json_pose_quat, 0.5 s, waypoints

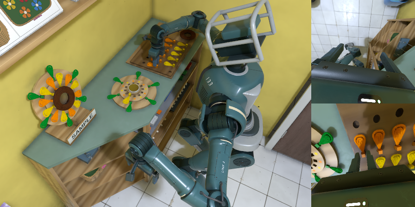R 414 -248 849, 1 1 -100, -22 -98 -1, 20. L 309 445 935, 0 -1 -100, 91 -40 0, 110. Base. Camera 192 827 1840, 12 -61 -78, -97 -23 3
{"right": {"position": [0.414, -0.248, 0.849], "rotation": [0.005, -0.994, 0.110, -0.005], "gripper": 0.020}, "left": {"position": [0.309, 0.445, 0.935], "rotation": [0.004, 0.838, 0.546, -0.003], "gripper": 0.110}, "base": [0.000, 0.000, 0.000]}

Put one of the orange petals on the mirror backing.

{"right": {"position": [0.415, -0.248, 0.839]}, "left": {"position": [0.310, 0.445, 0.934], "rotation": [0.002, 0.839, 0.544, 0.000]}}
